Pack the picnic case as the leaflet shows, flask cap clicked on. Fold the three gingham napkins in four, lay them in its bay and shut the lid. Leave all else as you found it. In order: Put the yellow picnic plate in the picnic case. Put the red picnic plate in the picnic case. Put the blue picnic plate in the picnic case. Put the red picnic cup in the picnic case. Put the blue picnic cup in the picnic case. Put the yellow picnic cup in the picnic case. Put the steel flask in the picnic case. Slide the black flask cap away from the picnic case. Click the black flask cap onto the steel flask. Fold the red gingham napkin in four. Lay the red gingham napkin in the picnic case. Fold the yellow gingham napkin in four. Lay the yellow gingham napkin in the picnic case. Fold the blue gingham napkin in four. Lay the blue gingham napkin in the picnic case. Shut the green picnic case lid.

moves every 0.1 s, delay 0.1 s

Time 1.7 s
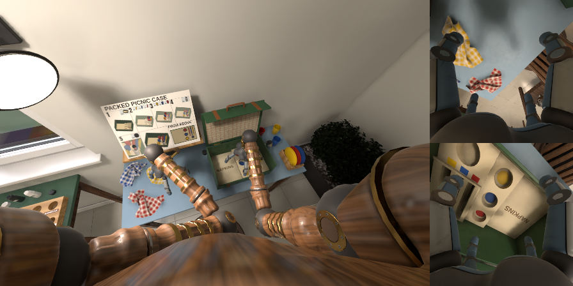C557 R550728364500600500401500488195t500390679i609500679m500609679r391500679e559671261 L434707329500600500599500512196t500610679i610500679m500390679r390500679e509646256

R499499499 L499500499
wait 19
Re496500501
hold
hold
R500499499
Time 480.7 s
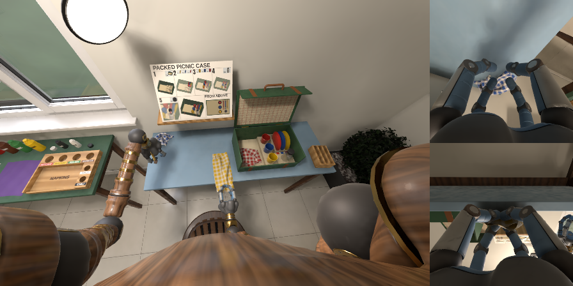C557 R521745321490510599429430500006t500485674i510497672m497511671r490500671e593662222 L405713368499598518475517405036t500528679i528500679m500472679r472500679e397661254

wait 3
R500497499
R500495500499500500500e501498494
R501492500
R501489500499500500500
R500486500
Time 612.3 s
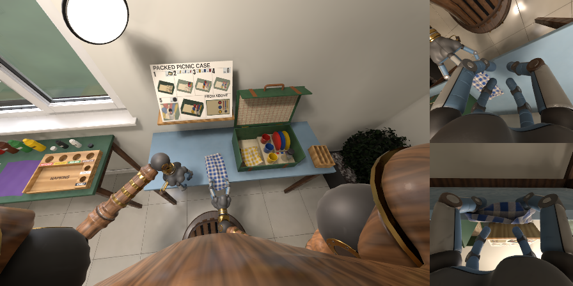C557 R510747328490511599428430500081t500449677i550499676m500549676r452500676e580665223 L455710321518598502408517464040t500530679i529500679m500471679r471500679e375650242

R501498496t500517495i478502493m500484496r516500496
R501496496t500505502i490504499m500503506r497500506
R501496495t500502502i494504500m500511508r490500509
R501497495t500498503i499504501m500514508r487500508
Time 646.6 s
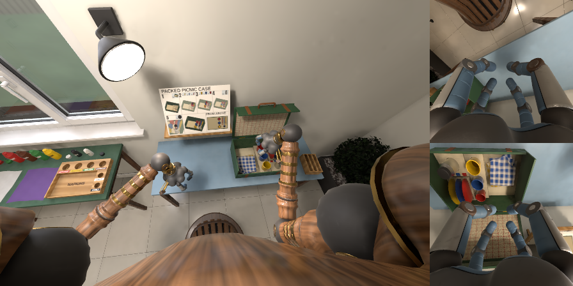C557 R578685365491594532424472559039t500471679i530500679m500530679r470500679e576670253 L455710321517598502408517464040t500530679i529500679m500471679r471500679e374649241

R512472518505501497500
R509478518
R508482517501501498500
R508483520
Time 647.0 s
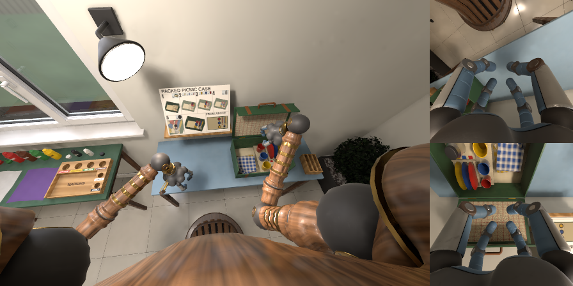C557 R584673374494591540423470557040t500471679i530500679m500530679r470500679e554670270 L455710321517598502408517464040t500530679i529500679m500471679r471500679e374649241

R508482525499501498500
R509482528498501498500
R509484528498500498500e474474552
R508485528497500499500e472470551
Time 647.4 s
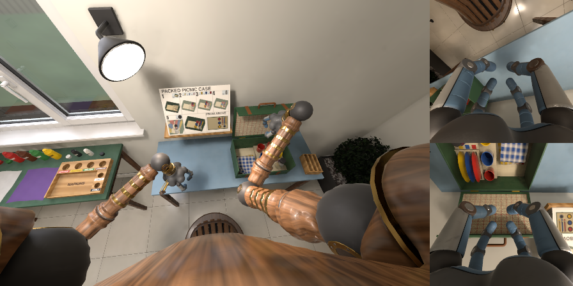C557 R588664385496592539423472558040t500471679i530500679m500530679r470500679e541662292 L455710320518598502408517464040t500530679i529500679m500471679r471500679e375649241

R506484531497501499500e478467550
R507483533497501499500e489468546
R508483531497500498500e498473539
R508485527497500498500
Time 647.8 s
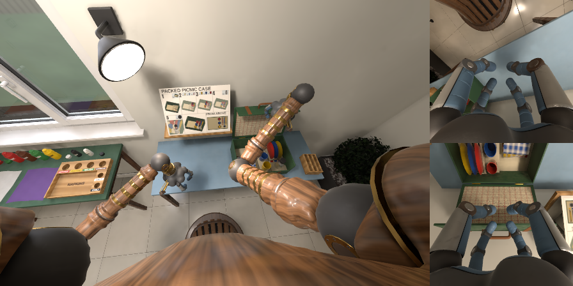C557 R591658399496594534423475559040t500471679i530500679m500530679r470500679e532648314 L455710320518598502408517464040t500530679i529500679m500471679r471500679e375649241

R507488522498500499500
R505490517499500499500
R504492513499500500500
R503494509
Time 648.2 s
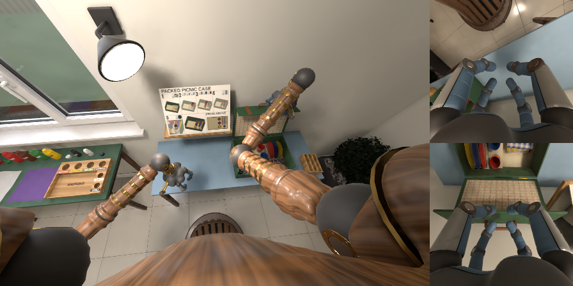C557 R594652409497595530423479560040t500471679i530500679m500530679r470500679e534640325 L455710320518598502408517464040t500530679i529500679m500471679r471500679e374649240

R502497504
L500500499
hold
hold
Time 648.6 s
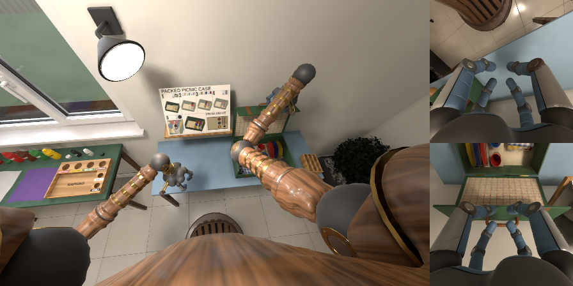C557 R594651412497596529423479560040t500471679i530500679m500530679r470500679e535637328 L455710320518598502408517464040t500530679i529500679m500471679r471500679e374649240

hold
hold
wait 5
R501500501t500498500i502500500m500502500r498500500
R500500504
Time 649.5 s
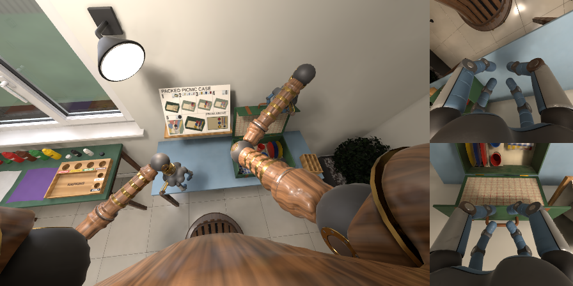C557 R594651412497596529423479560040t500471679i530500679m500530679r470500679e535638327 L455710320518598502408517464040t500530679i529500679m500471679r471500679e374649240

R499499508
R499499511
R499500514
R499500516501500500500e498491508
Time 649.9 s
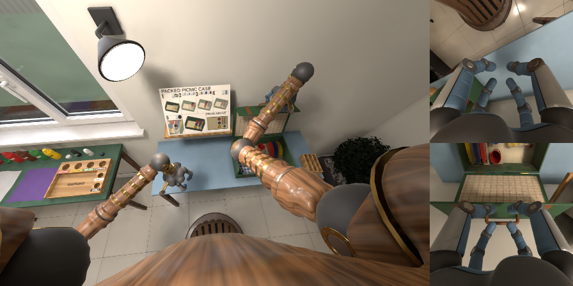C557 R594651415497596529423479560043t500469679i531500679m500531679r468500679e535636329 L455710320518598502408517464040t500530679i529500679m500471679r471500679e374649240

R499500517
R498500517
R499502516500501499500
R499503515
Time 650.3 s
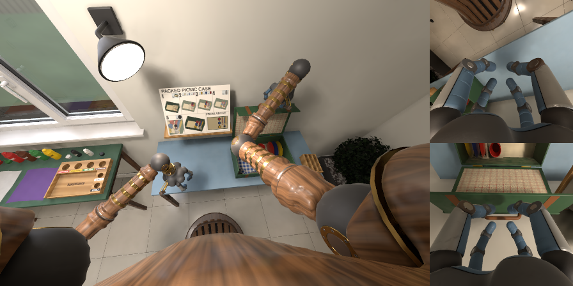C557 R593651423497596529423479560043t500469679i532500679m500531679r468500679e535632333 L455710320518598502408517464040t500530679i529500679m500471679r471500679e374649240

R499504514499500500500
R499504511498500500500
R500502508
R500501505
